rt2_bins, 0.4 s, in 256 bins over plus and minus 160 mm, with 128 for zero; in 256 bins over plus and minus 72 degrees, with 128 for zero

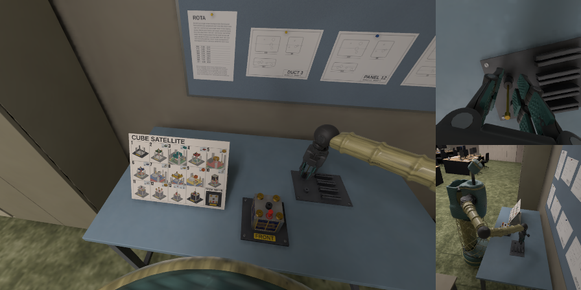R 778 -213 57, 0 1 -100, -35 -94 -1, 28. Base. Camera 129 24 750, 70 22 -68, 30 -95 0

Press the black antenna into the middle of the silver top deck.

0 127 128 120 128 128 128 191 128 128 128
